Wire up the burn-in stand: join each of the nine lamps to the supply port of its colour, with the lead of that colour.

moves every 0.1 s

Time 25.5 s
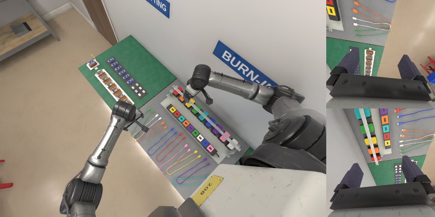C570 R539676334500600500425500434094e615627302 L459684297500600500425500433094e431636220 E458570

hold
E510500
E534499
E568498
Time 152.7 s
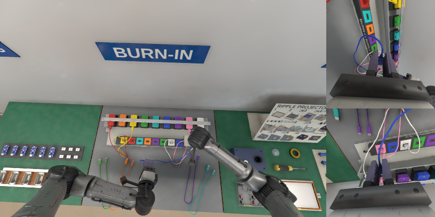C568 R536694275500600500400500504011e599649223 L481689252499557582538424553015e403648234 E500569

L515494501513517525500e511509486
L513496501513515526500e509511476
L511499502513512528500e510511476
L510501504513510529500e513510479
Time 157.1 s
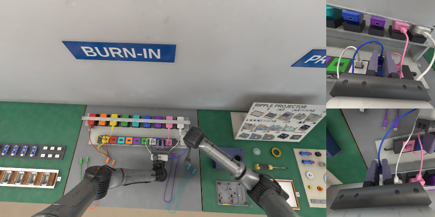C568 R532700276500600500400500504011e595651224 L495715282505507600600500495015e432656233 E500569

hold
L501501500
L501503500
L501505500
L500506500
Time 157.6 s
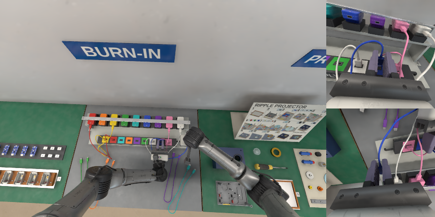C568 R532700276500600500400500504011e595651224 L495716282505506600600500495015e434657232 E500569

L500506500
L500505500500501500500
L500505499
L500504500500500500500
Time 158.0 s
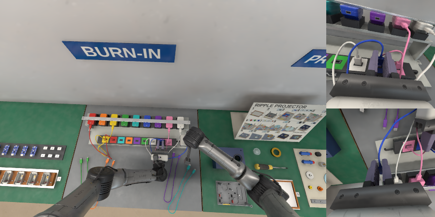C568 R532700276500600500400500504011e595651224 L495718282506506600600500494015e435657232 E500569

L500504500
hold
L500503500
hold
L500503500
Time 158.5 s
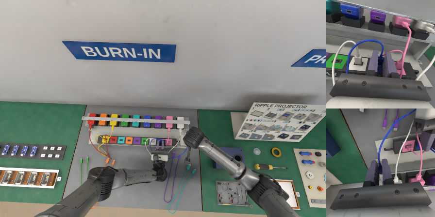C568 R532700276500600500400500504011e595651224 L495718282505505600600500495015e436657231 E500569

L500505500
L500508500
L500509500
L500509500
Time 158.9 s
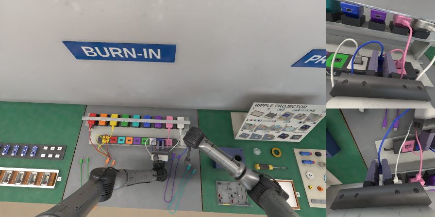C568 R532701276500600500400500504011e595651223 L495720281505504600600500495015e437657231 E500569

L500509500
L500508500
hold
hold
L500504500
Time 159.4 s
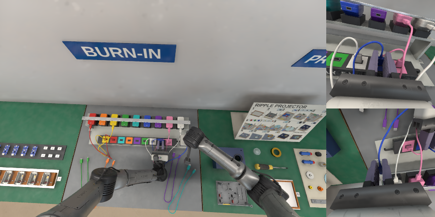C568 R532701276500600500400500504011e595651223 L495720281505504600600500495015e438657231 E500569

L500502500
L500500500
L500499500
L500498500
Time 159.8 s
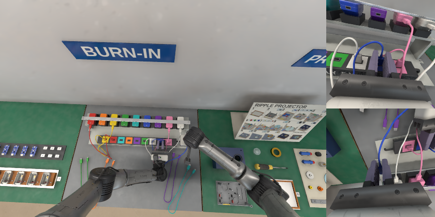C568 R532700276500600500400500504011e595651224 L495720282505506600600500494015e437657231 E500569

hold
hold
L500499500501500500511
hold
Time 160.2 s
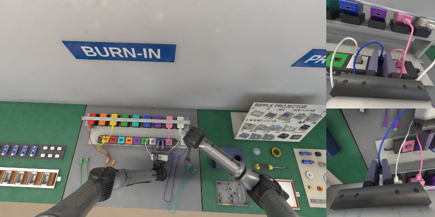C568 R532700276500600500400500504011e595651224 L495720282506507600600500494015e437657231 E500569

L500500500
hold
L500500500
hold
hold
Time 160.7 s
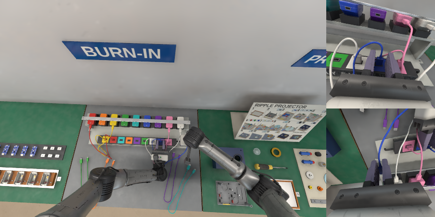C568 R532700276500600500400500504011e595651224 L495720282506506600600500494026e437657231 E500569

hold
hold
hold
L499501500
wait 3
L499499490497500500500
L498497478493500500500
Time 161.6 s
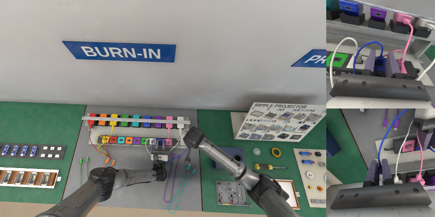C568 R532700276500600500400500504011e595651223 L495720281506507600600500494026e436657231 E500569

L498492466490500500500
L498486460488500501500
L499478455486501501500e467498487
L498472452485501501500e467497487
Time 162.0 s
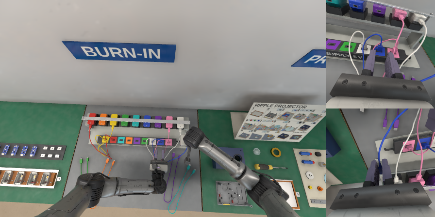C568 R532700276500600500400500504011e595651224 L494714265506524597600500494026e424657225 E500569

L497467453486500500500e471497485
R498500500 L496466455486499499512e476497482
R485499501 L492472463487495494500
R470498502 L486481473488491488500
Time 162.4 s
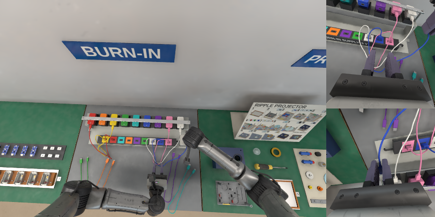C568 R530700276500600500400500504011e593652224 L492702247505543590600496496026e413656218 E500569

R455497502 L478490483488486481500
R449497502501500499500 L473497491488482477500
R447497502 L471501494488480475500
R447496503 L472502495488480474500
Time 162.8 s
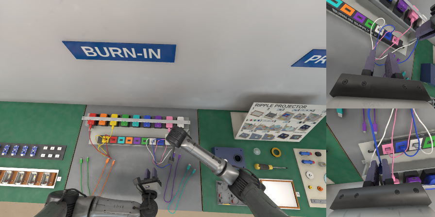C568 R511699277501600501400501504011e577656229 L482699241500558582592468522026e403653211 E500569

R446496503 L472501494488480474500e471487489
R446496503 L472501494488480474500e470485490
R447497502 L473501494488479475500e471484489
R449497503501501500500 L473501494489477476500e473483488
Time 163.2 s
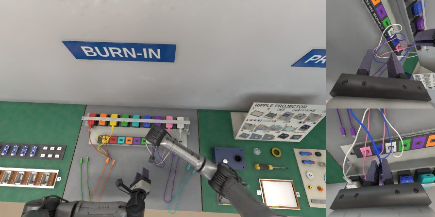C568 R489698278501600501400501504011e557656234 L471699239502571571565445553038e391647206 E500569

R456501506 L474501494489475479500
R466505511 L475501495489474481500
R481510517 L476501495488472482500
R493513521500500500500 L476501494489472483500
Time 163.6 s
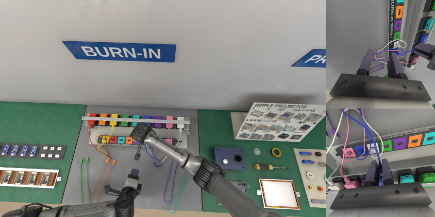C568 R474699282501600501400501505011e543654239 L460700237500581559523443579038e382641201 E500569

R500512521e495493515 L476501494489472484500
R501508517 L477500495489473485500
R501504510 L485500497493483490500
L494500499497493496500
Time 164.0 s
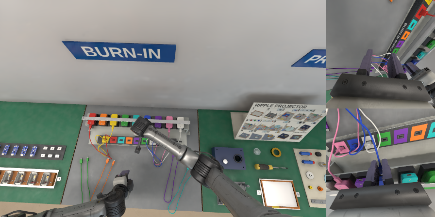C568 R474703289501600501400501505011e542651243 L451700235498589546483454587038e376635197 E500569

hold
L501500500
hold
R499499502
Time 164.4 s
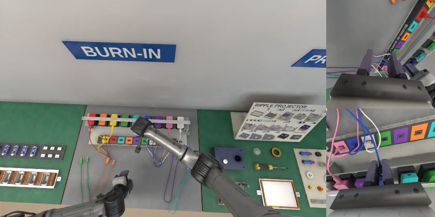C568 R474703289501600501400501505011e542651243 L451700235498589546482455587038e376635197 E500569

R500499504499499500500
R500499506
R501500506
R500500505
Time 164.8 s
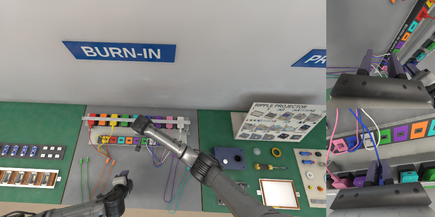C568 R474703291501600500400501504011e541651245 L451700235498589546482455587038e376635197 E500569

R500500506
R500500508
R501499510
R501500511
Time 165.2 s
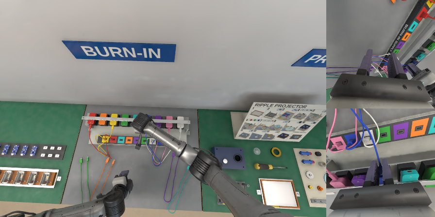C569 R474703293501600500400501504011e540650247 L451700234498589546482455587038e376635197 E500569

R501500513
R501500512
R501500511
R501500512502500500500
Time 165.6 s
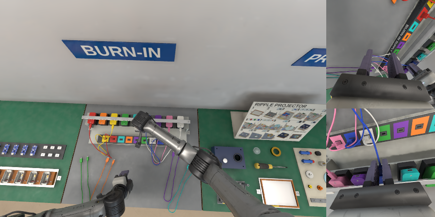C569 R474703294502600499400502504011e539649248 L451700234498589545482455588038e376635197 E500569

R501500511
R501500508
R501500504
R500500501
R500500499
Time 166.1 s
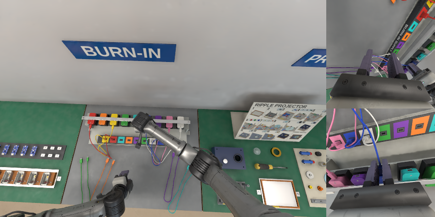C568 R474703294502600500400502504011e540650247 L451700235498589546482455587038e376635197 E500569

R500500498
hold
hold
R500499499500500500511
hold
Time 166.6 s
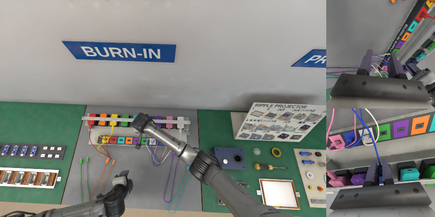C568 R474703294502600501400501504011e540650246 L451700235498589546482455587038e376635197 E500569

hold
R500499500
hold
hold
hold
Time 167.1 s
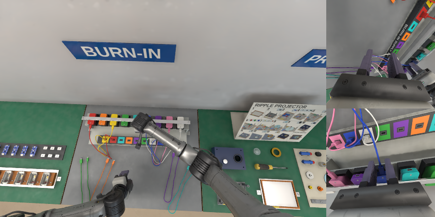C568 R474703294501600501400501504022e540650246 L451700235498589546482455587038e376635197 E500569

hold
R500492497 L491500498496489493500
R500483492 L483500496491477487500
R500477481 L481500495489470486500
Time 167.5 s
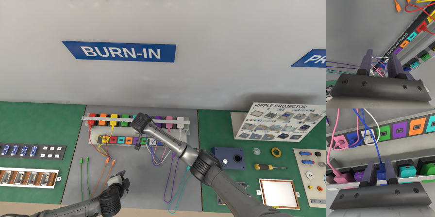C568 R474698292501600501400501504022e541650246 L447700234500592538460465585038e373632196 E500569

R503477471500502500500 L488501496489469489500e495493496
R513484464500506500500 L496501496489468491500e502501496
R523494463500509500500 L498500498489468494500
R531502464499512500500 L500501497489468495500
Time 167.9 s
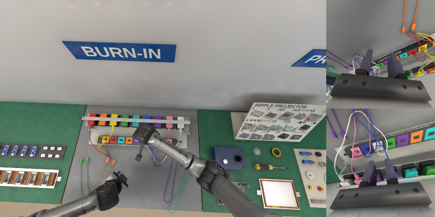C568 R480693278501600501401501513022e548655236 L445700233497597523423483561038e373631194 E500569

R534505464499513500500e533512466 L500501497489467495500
R535507465500514500500 L500501497489467495500
R535507465500514500500 L500500498490468495500
R536507464499515500500 L501500498491471495500
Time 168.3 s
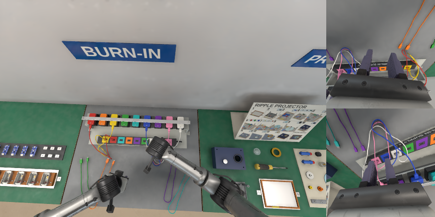C568 R495695263501600501406501533022e561659221 L445701231498600506402496521038e377634190 E500569

R535507465499514500500 L501500498492477496500
R535507466500514500500 L500500500495486498500
R535506466500514500500
R536506465500514500500e534492460
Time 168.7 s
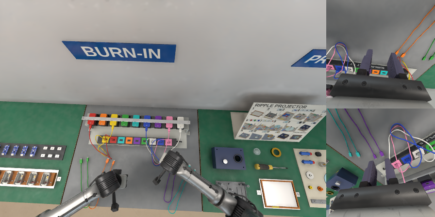C568 R509698249500600500414500551022e574659204 L445701231500600500400500504038e378635187 E500569

R535506466500514500500e533489462
R531506469500512500500
R525505474500510500500
R514503485500506500500
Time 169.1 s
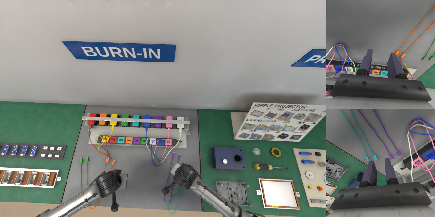C568 R521700237500600500424500564022e586655189 L445701231500600500400500505038e378635188 E500569

hold
R500500501
hold
hold
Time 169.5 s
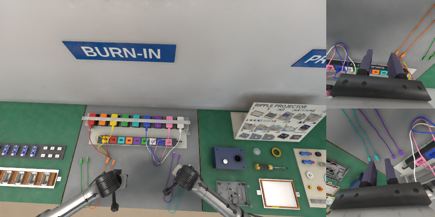C568 R522700237500600500424500565022e587654188 L445701231500600500400500505038e378635187 E500569

B500491500
B499475500
B498460500
L506501499500500499500 B498453500
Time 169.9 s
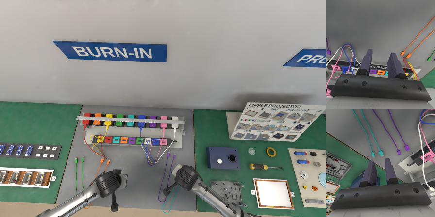C568 R522700237501600500424500565022e584654188 L445701231500600500400500505038e376635188 E500569

B499456500
B499468500
hold
hold
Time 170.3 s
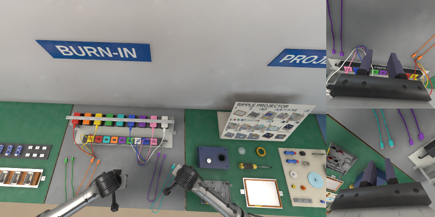C568 R522700237500600500424500565022e587654188 L445701231500600500400500505038e378635187 E500569

hold
hold
hold
hold
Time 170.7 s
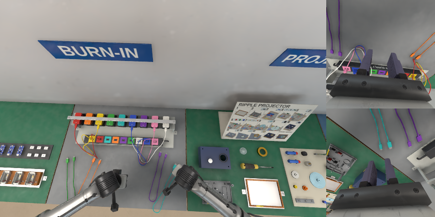C568 R522700237500600500424500565022e587654188 L445701231500600500400500505038e378635187 E500569

hold
hold
R500502500500500500512
R501513500
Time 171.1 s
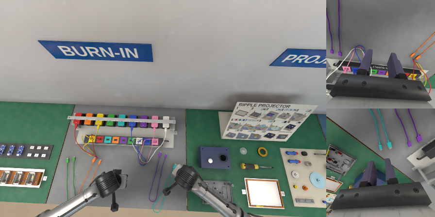C568 R522701237500600500424500565022e587654188 L445701231500600500400500505038e378635187 E500569

R501527499
R502537498
R501540498
R500537499
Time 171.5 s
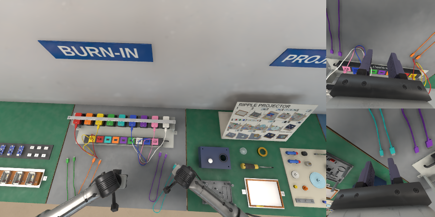C568 R522716236500600500424500565034e586654187 L445701231500600500400500505038e378635187 E500569

R500533500e496502505
R500528500
R501523501
R500513500
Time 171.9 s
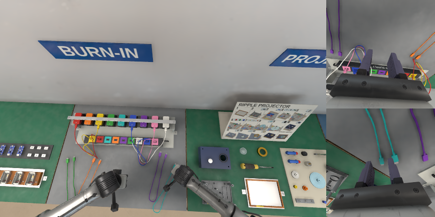C568 R522727236500600500424500565034e584655189 L445701231500600500400500505038e378635187 E500569

hold
hold
R500506500500501501488
R500513500
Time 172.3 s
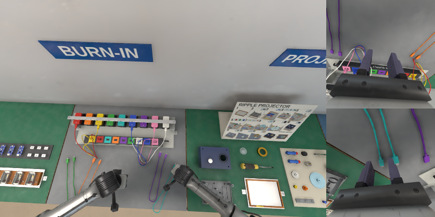C568 R522729236500600500425500566034e583655189 L445701231500600500400500505038e378635187 E500569

R500516500499501500500
R499515501
R500513501
R500510500
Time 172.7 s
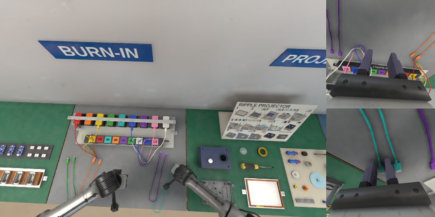C568 R522735236500600499425500566022e581656190 L445701231500600500400500505038e378635187 E500569

hold
R500502500
R500500500
R500500500500500500478
hold
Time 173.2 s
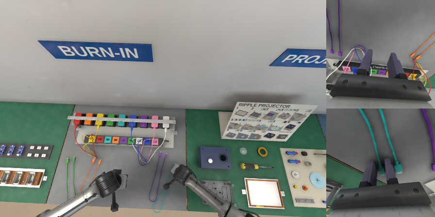C568 R522736236500600499425500566022e581656190 L445701231500600500400500505038e378635187 E500569

hold
hold
hold
hold
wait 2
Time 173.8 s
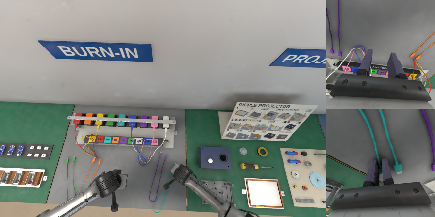C568 R522736236500600499425500566011e581656190 L445701231500600500400500505038e378635187 E500569

R498490497 L516503503500503500500
R496478495 L534507505501506500500
R497464494e509496493 L551510508502509499500
R500455496500499500500e514495495 L556510508502510499500
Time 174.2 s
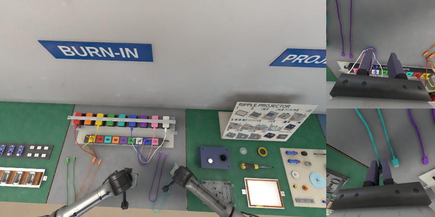C568 R521725235500600499425500566011e582655188 L459704233501600502401501514038e388643189 E500569

R509452503500493500500 L558510510501511500500
R521455509500486500500 L559511509501511500500
R536462517500479500500 L560511510502511499500
R545468522500474500500 L560511509502511499500
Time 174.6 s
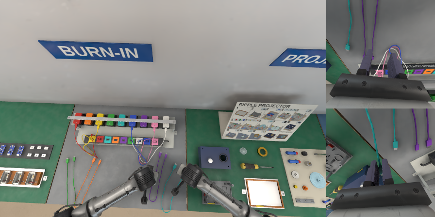C568 R531708239499600500412500548011e594652191 L483708237502600504404500529038e408655196 E500569

R549471525500472500500 L559511509502511500500e549516522
R549471525500472500500 L558511509501510500500e549512523
R544474522500475500500 L556512509501510499500e548509522
R536479518500479500500 L552514508501509499500
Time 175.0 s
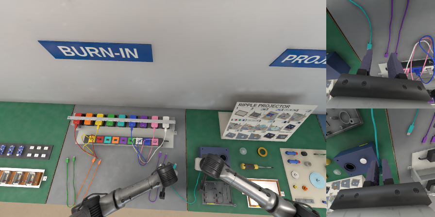C568 R550696248499600500401499513011e615641202 L507713241503600505410500543038e428660205 E500569

R521488510500487500500 L537521505501507499500
L521527503501504499500
L507530501500502500500
L501526500
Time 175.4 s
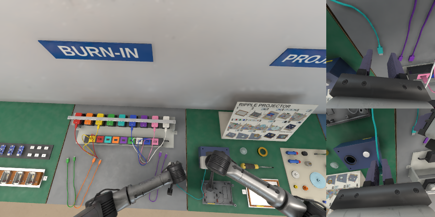C568 R553694250499600500400499505011e620636205 L515724242503600506412500548038e440661209 E500569

L500516500
hold
hold
hold
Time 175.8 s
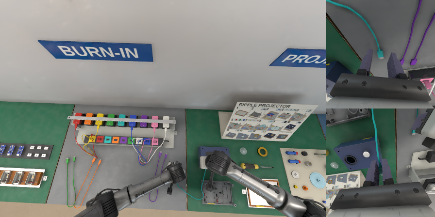C568 R553694250499600500400499505011e620636205 L515727242503600506412500548038e441661209 E500569

L500500500
hold
L500501501500496500488
L502502502500490500500
L503503502500483500500
